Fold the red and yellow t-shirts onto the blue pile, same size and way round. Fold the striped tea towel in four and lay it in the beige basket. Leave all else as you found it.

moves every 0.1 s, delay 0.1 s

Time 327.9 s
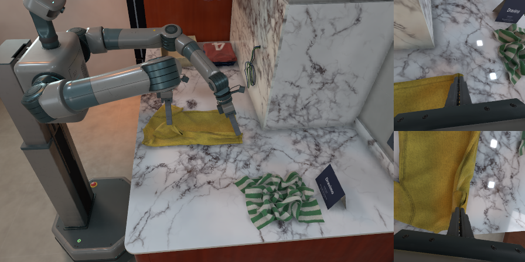C542 R468716499502598479506479403003e471615433 L548728496537591481507477403003e469644570

R503490452509500501500 L499496485508500500500
R502493453510500501500 L499497486508500500500
R502496454510501501500 L499497486508500500500
R502503456511501500500 L500500487508500500500e496502462
R501510457511500500500 L499503488507499499500
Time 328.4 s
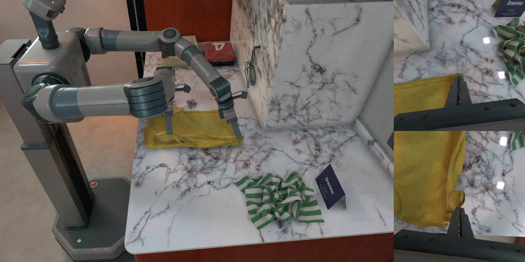C542 R470713478500600494506494400003e462617400 L548727490536593492506489401003e468644556

R500518459512500501500 L499506489507499499500
R500523461512500501500 L499507490506500499500
R500524468510500500500e469528451 L499508492505500499500
R499521476508500500500e475522464 L499507494504500499500
R499512486e485512480
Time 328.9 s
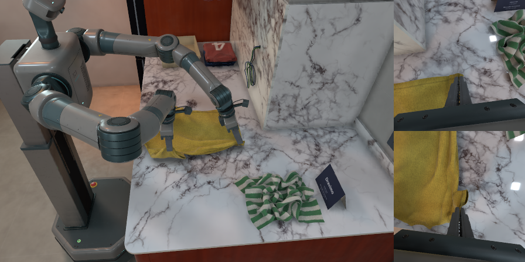C542 R471722461499599511506511401003e448628376 L548730485537593501507498400003e467646545

hold
R499501499
hold
hold
hold
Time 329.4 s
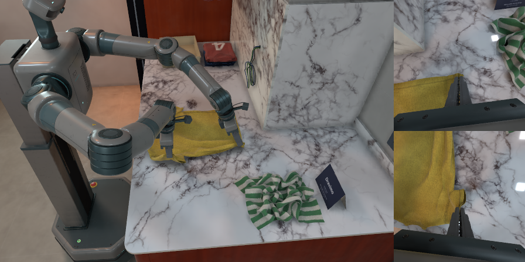C542 R471724459499599513506513401003e446630373 L548731484538593502507500400003e466647543

hold
hold
R499498503 L498499502
L498499503
hold
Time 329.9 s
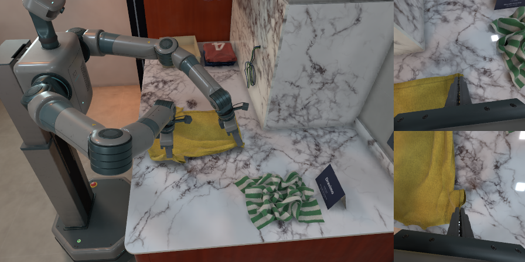C542 R471724459499599513506513401003e447630374 L548732484538593502507500400003e467647544

hold
hold
hold
R498495507498500500500 L499496503499500500500
R498489514496500500500 L498494504497500500500
R498483525492500499500 L498492508495500501500
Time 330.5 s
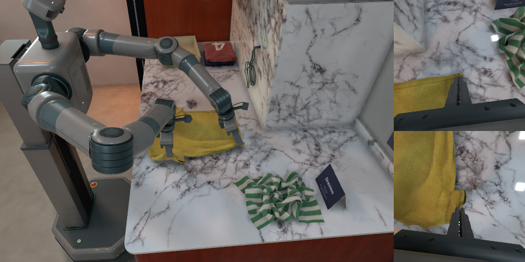C542 R471723460499599512506512401003e448628376 L548731485538593501507499400003e467646545

R498480533490500499500 L498492511493500501500
R497482538488500499500 L498494513492500501500
R497487539487500499500e535478566 L498495514491500501500
R497494540487500499500e533481571 L497497516491500500500
R497498541487500499500 L497498517490500500500
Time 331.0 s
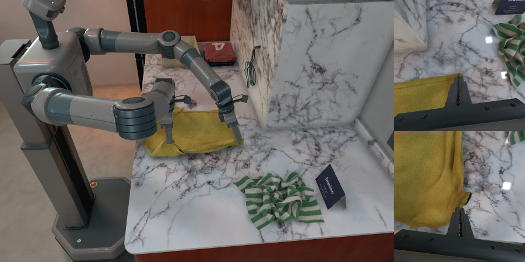C542 R470717476501600494506494400003e462619401 L548729490537593491507487401003e469644558

R497501543488500499500 L497500519490501499500
R496503543488500499500 L497501520489500500500
R496505543488500499500 L498502520489500500500
R496507542488500499500 L498503518489500500500
R496511540489500499500 L498504517490501500500e498510530
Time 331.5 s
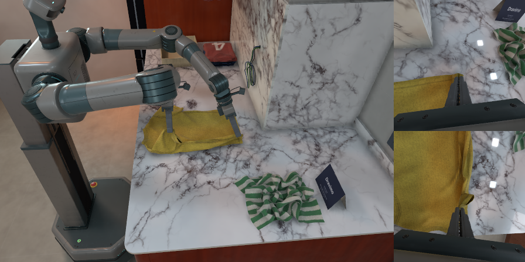C542 R469718494502597476506476403003e472617433 L547730498537590477507472404003e468646576

R496515539489500499500 L498506516490501500500e496513530
R496519537490500499500 L498507514490501500500e496516527
R496522535490499499500 L497508513490500501500e496518524
R496525533490499499500 L497509511491500500500e495518522
R497526531491500499500 L498507510492500500500
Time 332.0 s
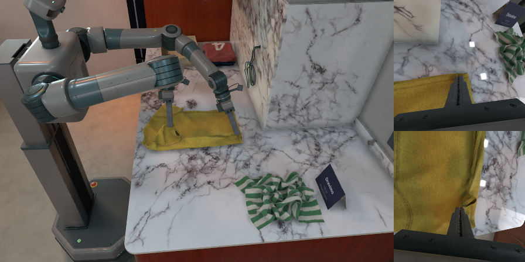C542 R468727510503592460506460408003e473624462 L547733504537586464506459409003e466651588

R497523525492500499500 L498507508494500499500
R497518518495500499500 L499505505495500499500
R497511510497499499500
L498501500
R499501500
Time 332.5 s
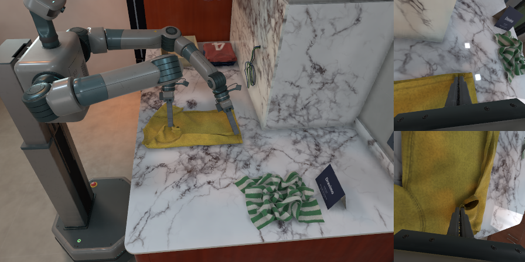C542 R467734517504588453506453412003e471631476 L547736506537583458506453412003e465655593

hold
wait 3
R499499498 L499499498
hold
hold
hold
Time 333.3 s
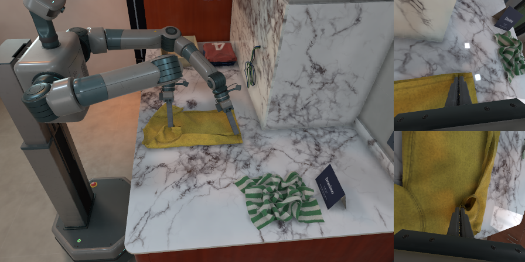C542 R467734517504588453506453412003e471631476 L547736506537583458506453412003e465655593

L499499499
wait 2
R499499499500501500516 L499498499501500500516
R499499499501501500500 L499497499
R499499500502500500500 L499496500503500500500
R499499502504500500500 L498496502504500500500
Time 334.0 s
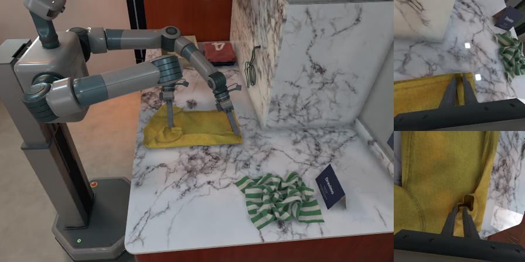C542 R467734517503589454505454411019e472631475 L547735506537583459506454411019e465655593

R498499504506500500500 L498497503506500501500
R498499506509500501500e503497486 L498498505509500501500
R496501511514500501500 L498499508513500502500
R495502516517500501500 L498500513517501503500
R494504523520500501500 L497502518520501503500
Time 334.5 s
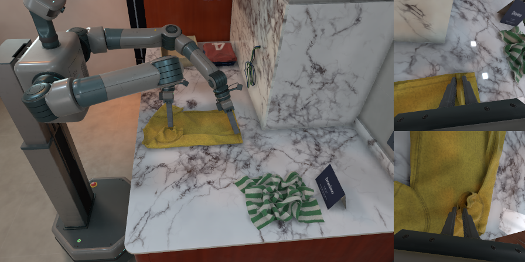C542 R466735521502595468506468406019e473630469 L547735509535589472507468406019e467650588

R493504527520500501500 L497501521520500503500
R492500530518500501500 L497499524517500503500
R492494531514500501500e502507491 L498495527513500504500e502490487
R492483533509500501500e499497504 L498486530509501504500
R492473534506500500500 L498477531505500504500
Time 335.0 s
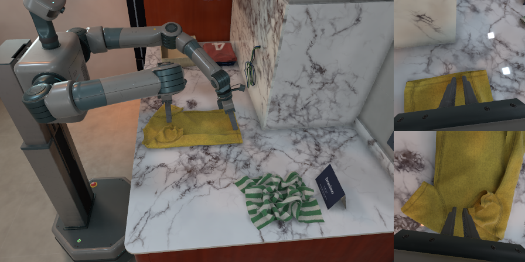C542 R463734534501600491506491401019e474632463 L546734520530595493507490401019e468644582

R493468531 L498474529502500503500
R493471524502500500500 L498477524501500503500
R496481514 L499485515
L499492506
hold
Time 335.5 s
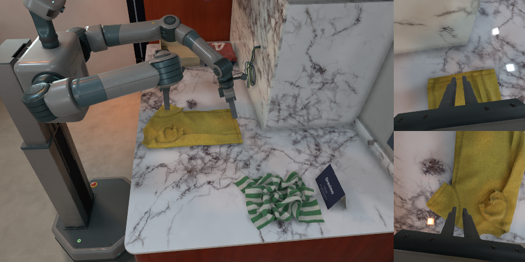C542 R461724543501600494506494400019e473627468 L546726529526596495507493401019e466639587

hold
hold
hold
R496501516500500500521 L498501517500500502521
R493504533 L497503535500500503500
R491506547e490512544 L496504550500500504500
